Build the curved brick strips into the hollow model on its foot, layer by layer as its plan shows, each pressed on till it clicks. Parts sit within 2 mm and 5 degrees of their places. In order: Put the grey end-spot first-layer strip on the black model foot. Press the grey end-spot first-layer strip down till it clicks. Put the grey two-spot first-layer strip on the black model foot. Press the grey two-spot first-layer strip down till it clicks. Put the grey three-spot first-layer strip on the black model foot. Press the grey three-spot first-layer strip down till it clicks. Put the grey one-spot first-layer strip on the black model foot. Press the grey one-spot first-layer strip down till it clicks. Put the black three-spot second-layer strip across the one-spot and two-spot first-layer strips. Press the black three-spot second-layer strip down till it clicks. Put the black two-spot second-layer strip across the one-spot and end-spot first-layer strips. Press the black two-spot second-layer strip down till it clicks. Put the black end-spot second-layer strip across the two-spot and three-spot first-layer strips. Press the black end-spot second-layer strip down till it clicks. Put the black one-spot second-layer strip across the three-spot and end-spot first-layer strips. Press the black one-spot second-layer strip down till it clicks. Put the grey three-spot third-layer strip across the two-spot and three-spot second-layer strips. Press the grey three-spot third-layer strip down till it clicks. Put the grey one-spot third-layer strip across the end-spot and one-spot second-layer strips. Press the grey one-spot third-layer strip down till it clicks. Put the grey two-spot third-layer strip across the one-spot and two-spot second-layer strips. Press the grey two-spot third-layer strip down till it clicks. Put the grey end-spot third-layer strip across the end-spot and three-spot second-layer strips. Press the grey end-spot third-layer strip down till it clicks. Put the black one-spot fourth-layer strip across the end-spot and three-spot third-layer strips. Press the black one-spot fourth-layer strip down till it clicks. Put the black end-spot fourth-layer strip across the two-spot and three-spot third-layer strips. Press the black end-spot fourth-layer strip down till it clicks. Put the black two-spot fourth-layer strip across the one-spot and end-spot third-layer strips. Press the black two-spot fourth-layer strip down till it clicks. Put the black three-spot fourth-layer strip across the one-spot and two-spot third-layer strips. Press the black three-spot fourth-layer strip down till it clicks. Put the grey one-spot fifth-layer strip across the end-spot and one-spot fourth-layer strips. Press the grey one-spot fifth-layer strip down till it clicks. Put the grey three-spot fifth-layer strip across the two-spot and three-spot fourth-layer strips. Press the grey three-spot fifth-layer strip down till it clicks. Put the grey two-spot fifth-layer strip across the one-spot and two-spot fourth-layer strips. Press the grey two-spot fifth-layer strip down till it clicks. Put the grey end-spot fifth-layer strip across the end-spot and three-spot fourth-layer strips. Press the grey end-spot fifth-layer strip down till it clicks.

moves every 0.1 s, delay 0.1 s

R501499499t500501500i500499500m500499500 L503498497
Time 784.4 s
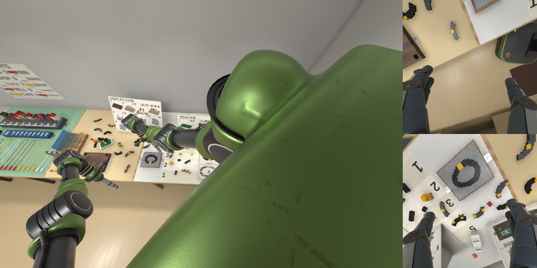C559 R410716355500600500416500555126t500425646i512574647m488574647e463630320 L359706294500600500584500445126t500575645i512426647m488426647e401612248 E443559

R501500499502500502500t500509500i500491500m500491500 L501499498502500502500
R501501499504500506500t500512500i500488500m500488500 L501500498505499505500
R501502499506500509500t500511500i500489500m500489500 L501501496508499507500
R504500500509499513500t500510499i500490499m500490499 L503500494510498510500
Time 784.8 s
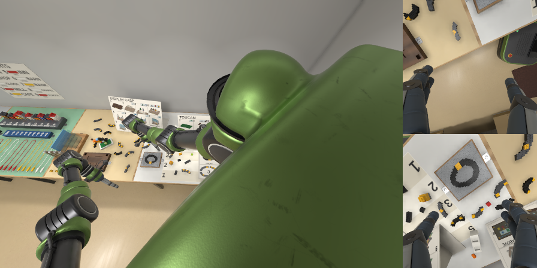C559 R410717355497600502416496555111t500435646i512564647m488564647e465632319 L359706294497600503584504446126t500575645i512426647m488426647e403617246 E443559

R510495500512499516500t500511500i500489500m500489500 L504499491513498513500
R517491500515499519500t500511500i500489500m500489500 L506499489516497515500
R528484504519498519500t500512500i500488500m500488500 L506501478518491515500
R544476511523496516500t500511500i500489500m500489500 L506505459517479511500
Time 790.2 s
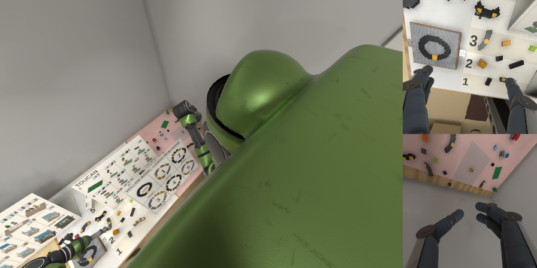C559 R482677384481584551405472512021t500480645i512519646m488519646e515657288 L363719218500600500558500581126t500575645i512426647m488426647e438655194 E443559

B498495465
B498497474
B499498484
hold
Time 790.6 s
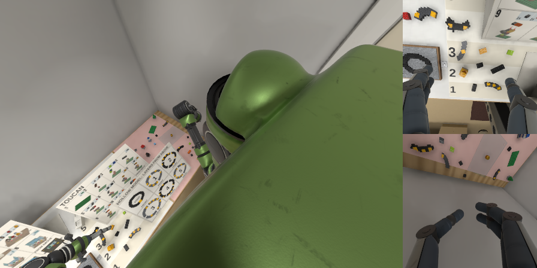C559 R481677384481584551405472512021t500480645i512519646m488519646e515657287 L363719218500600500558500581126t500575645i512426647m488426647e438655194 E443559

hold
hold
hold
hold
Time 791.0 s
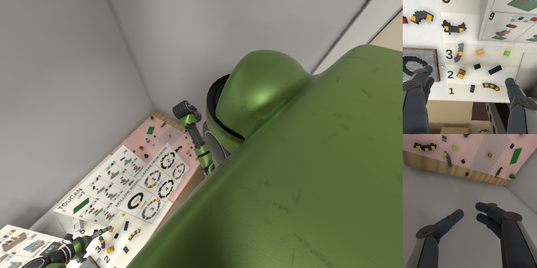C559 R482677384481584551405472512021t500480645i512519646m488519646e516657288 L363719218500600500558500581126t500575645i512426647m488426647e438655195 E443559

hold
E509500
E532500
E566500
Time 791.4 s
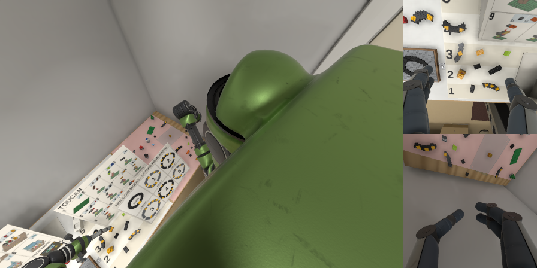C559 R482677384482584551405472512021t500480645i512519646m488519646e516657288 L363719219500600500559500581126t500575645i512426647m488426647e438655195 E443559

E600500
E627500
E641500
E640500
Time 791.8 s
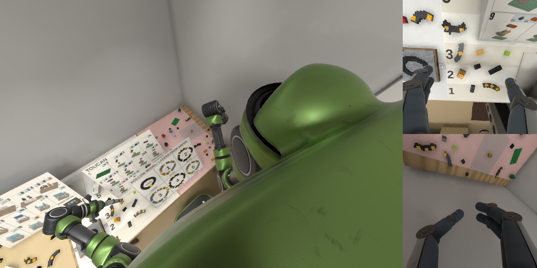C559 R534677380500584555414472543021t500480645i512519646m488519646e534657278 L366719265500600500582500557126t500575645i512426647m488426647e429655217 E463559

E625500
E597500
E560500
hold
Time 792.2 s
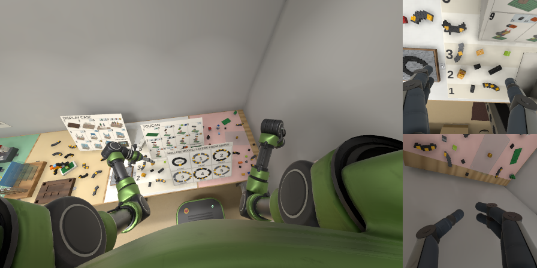C559 R605677340528584547449472581021t500480645i512519646m488519646e552657253 L402719328500600500600500506126t500575645i512426647m488426647e431655254 E494559

hold
hold
hold
hold
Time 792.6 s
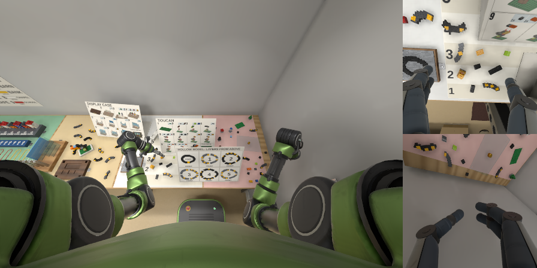C559 R616677328533584544458472586021t500480645i512519646m488519646e554657247 L412719337500600500600500495126t500575645i512426647m488426647e433655261 E500559

hold
R500510499498499502500
R500521499495499503500
R500538499492498506500
R499550499489498507500
R499560499487497509500
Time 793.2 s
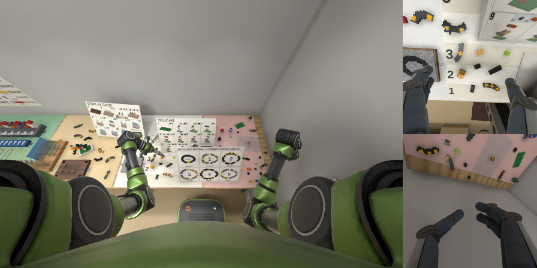C559 R616683328530587540458474587021t500480645i512519646m488519646e555657248 L412719337500600500600500495126t500575645i512426647m488426647e434655261 E500559

R499566500486497510500
R499570499485496511500
R499571499485496511500
R498571499485496511500
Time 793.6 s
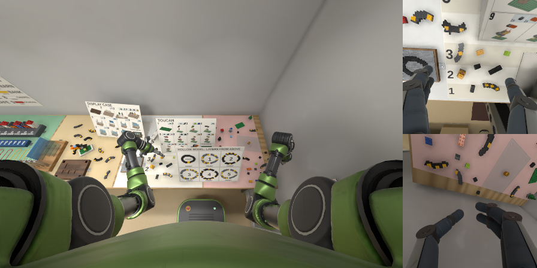C559 R615704328519594527457483589021t500480645i512519646m488519646e557657252 L412719337500600500600500495126t500575645i512426647m488426647e433655261 E500559

R498569499485497511500
R499563499487497510500
R499554499489498509500
R499541499492498507500
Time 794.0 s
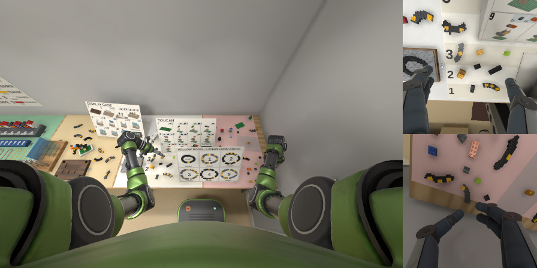C559 R615727328506599511455493589021t500480645i512519646m488519646e563655263 L412719337500600500600500495126t500575645i512426647m488426647e433655261 E500559

R499529499494499505500
R499516498
R500507498498499501500
hold
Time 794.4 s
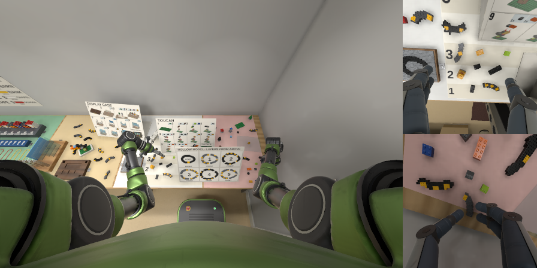C559 R614739327499600503454497589021t500480645i512519646m488519646e567652271 L412719337500600500600500495126t500575645i512426647m488426647e433655261 E500559

hold
hold
R500508500
R500517501500499500500
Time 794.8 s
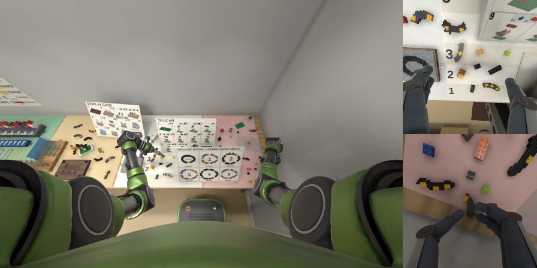C559 R614740327499600502453498588021t500480645i512519646m488519646e568652271 L412719337500600500600500495126t500575645i512426647m488426647e433655261 E500559

R500523501
R500523501500498500500
R500518501
R499514499
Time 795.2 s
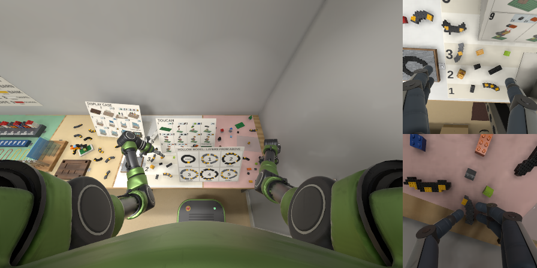C559 R614747328499600501452498588021t500480645i512519646m488519646e570650275 L412719337500600500600500495126t500575645i512426647m488426647e433655261 E500559

hold
R499505499t500499501
hold
hold
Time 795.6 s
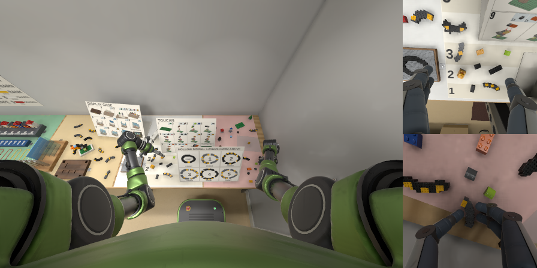C559 R615749328500600501451499587021t500481645i512519646m488519646e571649278 L413719337500600500600500495126t500575645i512426647m488426647e434655261 E500559

hold
hold
R500502499t500503501i500496500m500496500
R500500499
Rt500504500i500496500m500495500
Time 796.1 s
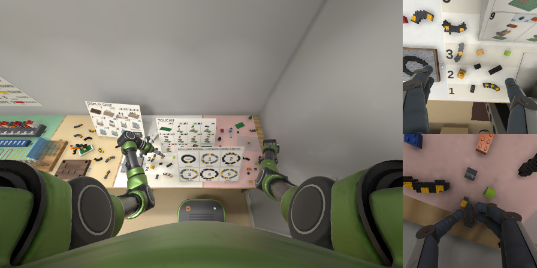C559 R615748328500600501451499587019t500481645i512517646m488517646e571649278 L413719337500600500600500495126t500575645i512426647m488426647e434655261 E500559

Rt500505500i500495500m500495500
R499502499t500506500m500496500
R499503499i500495500m500495500
R499504499t500501500i500499500m500499500
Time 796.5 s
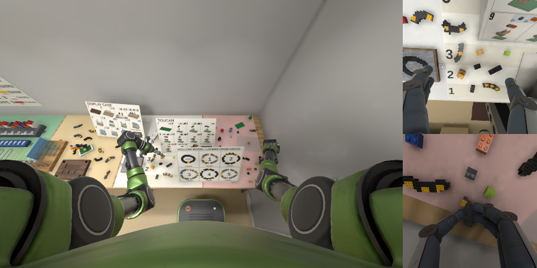C559 R615748328499600501451499587012t500483646i512513647m488513647e571649277 L412719337500600500600500495126t500575645i512426647m488426647e433655261 E500559

Rt500504498i500498499m500498499
Rt500505497i500497498m500497498
Rt500506498
Ri500497499m500497499
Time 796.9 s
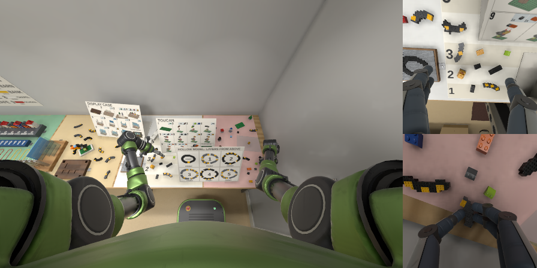C559 R615748328500600501451499587011t500483645i512512646m488512646e571649278 L413719337500600500600500495126t500575645i512426647m488426647e434655261 E500559

hold
R499497499503500499500 L500497499500496500500
R499485499506500497500 L500493499500490500500
R499468498511505494500 L500488499500481500500
R499449497516513491500 L500483499500472500500
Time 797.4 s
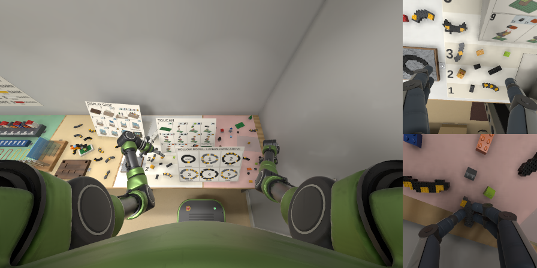C559 R614748328501600503451498587011t500484645i512512646m488512646e569650274 L412719337500600500600500499126t500575645i512426647m488426647e434655260 E500559

R498435495520524491500 L500478498500463500500
R497427495524533492500 L500475498500458500500
R497423496527538495500 L500475498500457500500
R498423497530540497500 L500477500501461500500
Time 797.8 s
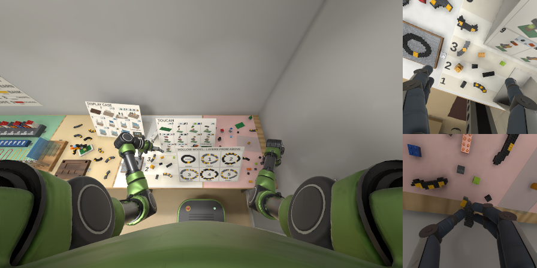C559 R615729328513597521470483594011t500484645i512512646m488512647e561656258 L412712337500600500594500535126t500575645i512426647m488426647e436656255 E500559

R499422497532540500500 L500481500501468500500
R499422497534539502500 L501485500501476500500
R496422497535537506500 L501490499500484500500
R491423496536535509500
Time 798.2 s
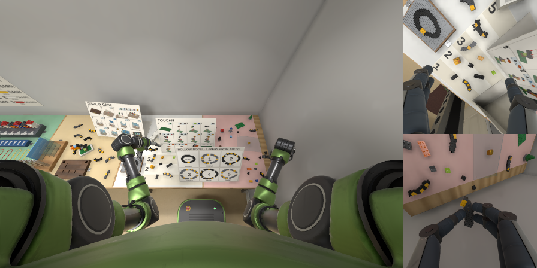C559 R614704328530585544511451587011t500484645i512512646m488512647e554657246 L412706337500600500573500569126t500575645i512426647m488426647e439657249 E500559

R477432498535532516500 L500498499
R459447499531530524500
R442465501525527533500
R433480502517526539500
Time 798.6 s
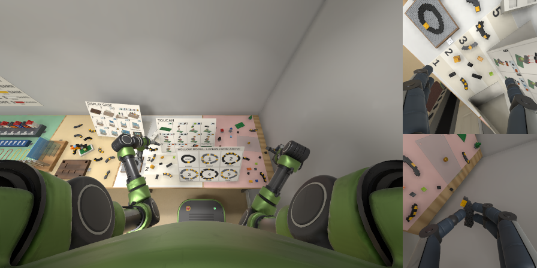C559 R609681328539569560547428552011t500484645i512512646m488512647e547657237 L413704337500600500567500574126t500575645i512426647m488426647e440657248 E500559

R429490503509525543500
R429495503503525545500
R429499500497526544500
R429503495493528542500
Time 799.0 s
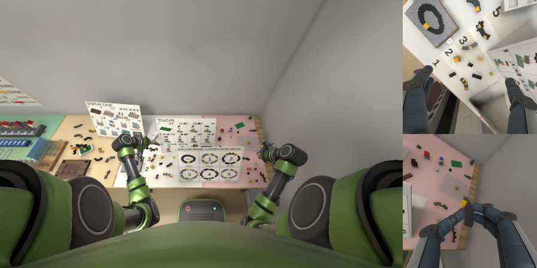C559 R586676330526575561585453522011t500484645i512512646m488512647e544656231 L413705337500600500567500574126t500575645i512426647m488426647e440657248 E500559

R429509487488531539500
R431516479485534536500
R433522474482536532500
R436528470480538528500
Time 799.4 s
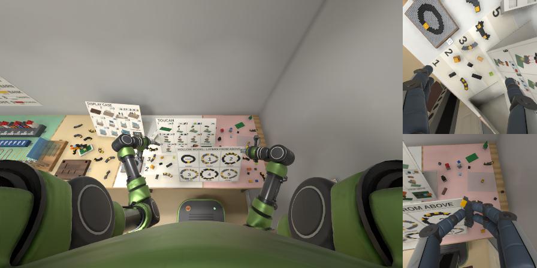C559 R563679327508588546600495492011t500484645i512512646m488512647e544654223 L413705337500600500567500574126t500575645i512426647m488426647e440657248 E500559

R441536466479540522500
R450545463478543517500
R462550463479541511500
R475549467481537506500
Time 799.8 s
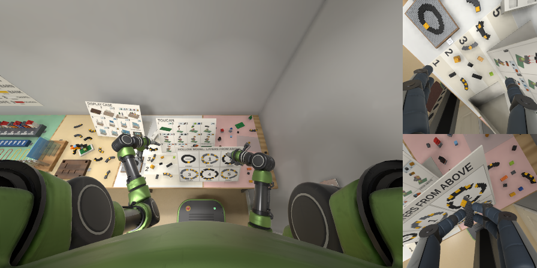C559 R544690316499598522584513448011t500484645i512512646m488512647e548651210 L413705337500600500567500574126t500575645i512426647m488426647e440657248 E500559

R485543473485530502500
R491534480489523500500
R494523486493515499500
hold
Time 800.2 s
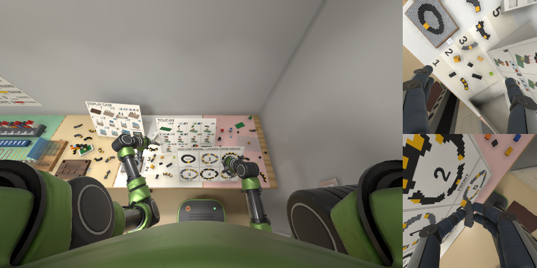C559 R537705307499600503558503419011t500484645i512512646m488512647e557648205 L413705338500600500567500574126t500575645i512426647m488426647e440657248 E500559

R499504496499504500500
R500500498500501500500
hold
hold
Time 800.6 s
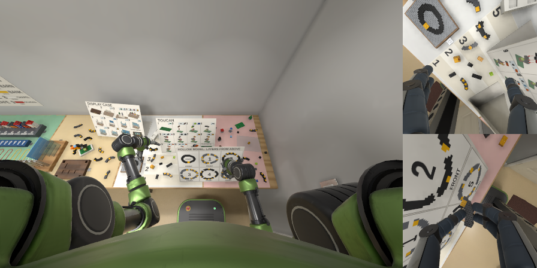C559 R536708305500600500552500415011t500484645i512512646m488512647e559648205 L413705337500600500567500574126t500575645i512426647m488426647e440657248 E500559

R500500499
B500503500
B500509500
B500515500
Rt500504499i500496498m500496498 B500522500
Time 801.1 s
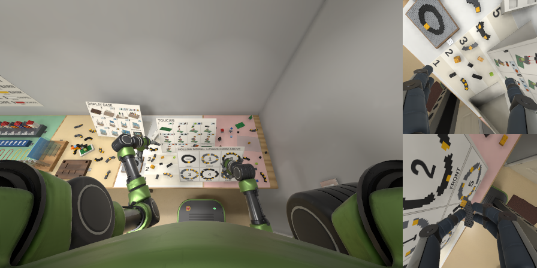C559 R535708305500600500552500415011t500484645i512512646m488512647e558648205 L412704337500600500567500574126t500575645i512426647m488426647e439657248 E500559

B500528500
B500534500
B500539500
B500545500
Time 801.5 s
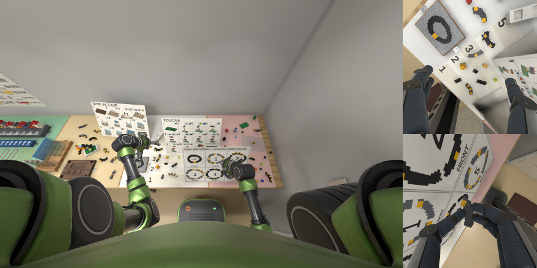C559 R535708305500600500552500415011t500484646i512512646m488512646e558648205 L412704337500600500567500574126t500575645i512426647m488426647e439657248 E500559

B499550500
B499554500
B500558500
B500562500
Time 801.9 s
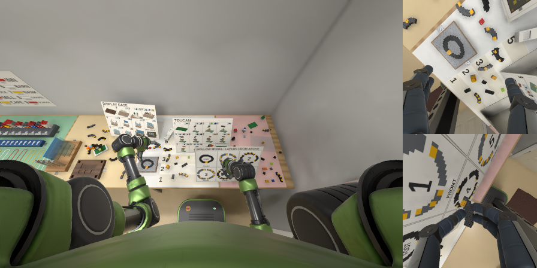C559 R536708305500600500552500415011t500484646i512512646m488512646e558648204 L412704337500600500567500574126t500575645i512426647m488426647e439657248 E500559

B500566500
B499568500
B500570500
B499571500
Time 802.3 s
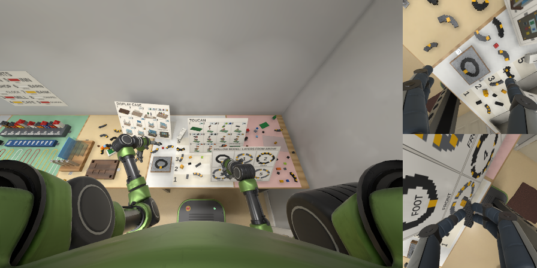C559 R536708305500600500552500415011t500484646i512512646m488512646e559648205 L412704337500600500567500574126t500575645i512426647m488426647e440657248 E500559

B500572500
B499572500
B500572500
B500571500
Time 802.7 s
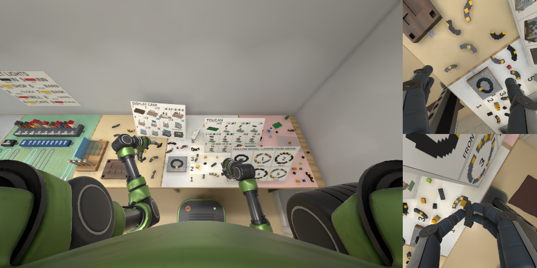C559 R536708305500600500552500415011t500484646i512512646m488512646e559648205 L413705338500600500567500574126t500575645i512426647m488426647e440657248 E500559

B500569500
B499567500
B499565500
B500562500
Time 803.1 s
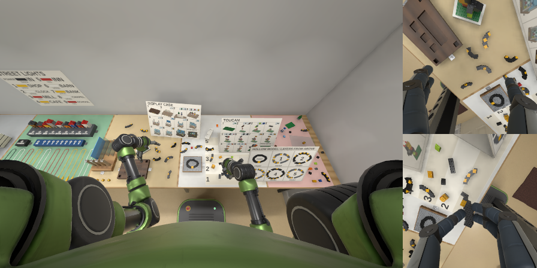C559 R536708305500600500552500415011t500484646i512512646m488512646e559648204 L413705337500600500567500574126t500575645i512426647m488426647e441657248 E500559

Ri500497499m500497499 B500558500
B500553501
B499549501
B500544500
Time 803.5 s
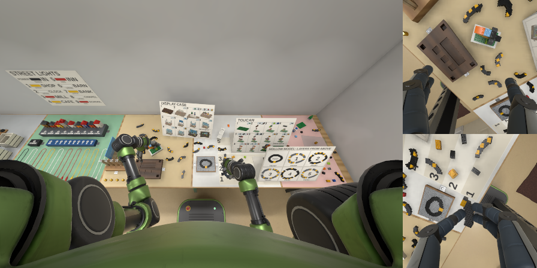C559 R536708305500600500552500415011t500484646i512512646m488512646e560648205 L413705338500600500567500574126t500575645i512426647m488426647e441657248 E500559

B500538499
B500532500
B499527500
B500521500
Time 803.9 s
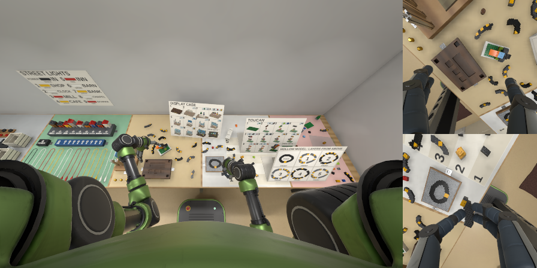C559 R537708305500600500552500415011t500484646i512512646m488512646e560648205 L413705337500600500567500574126t500575645i512426647m488426647e441657248 E500559

B500514500
B500507500
hold
hold
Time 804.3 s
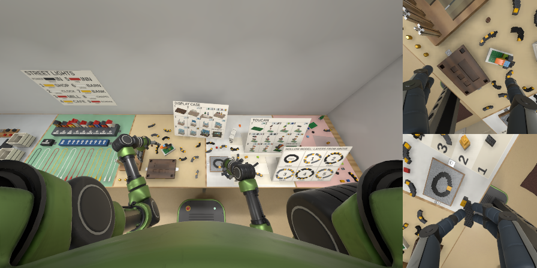C559 R537708305500600500552500415011t500484646i512512646m488512646e560648205 L413705337500600500568500574126t500575645i512426647m488426647e441657248 E500559

hold
hold
hold
hold
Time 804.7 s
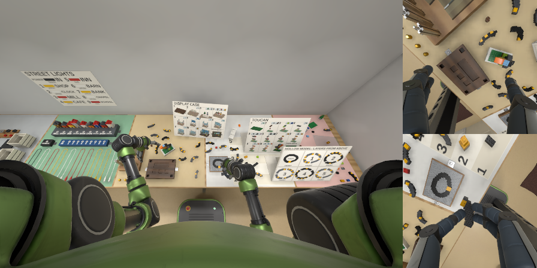C559 R536708305500600500552500415011t500484646i512512646m488512646e558648205 L412704337500600500567500574126t500575645i512426647m488426647e439657248 E500559

R500507506
R502517513
R503529524
R504538532499500500500
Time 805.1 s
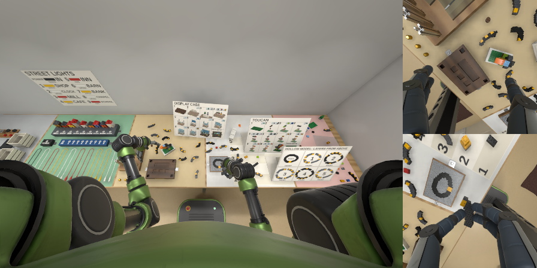C559 R536710306500600500552500415011t500484646i512512646m488512646e559649206 L413705338500600500567500574126t500575645i512426647m488426647e440657248 E500559

R504546539499500499500
R504551541
R503550536
R503545527500501500500
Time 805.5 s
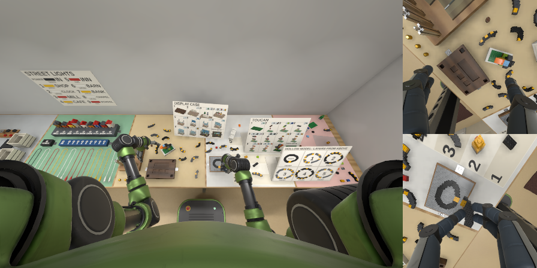C559 R537724318501600498552498415011t500484646i512512646m488512646e555654219 L413705337500600500567500574126t500575645i512426647m488426647e440657248 E500559

R503536516
R502527508
R501516503
hold
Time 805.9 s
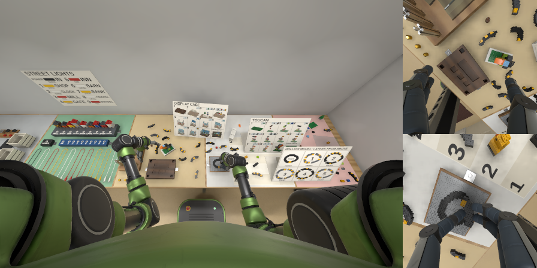C559 R538738325501600498552498414011t500484646i512512646m488512646e554656229 L413705337500600500567500574126t500575645i512426647m488426647e440657248 E500559

hold
R500500499
hold
Rt500506498i500498500
R501501499
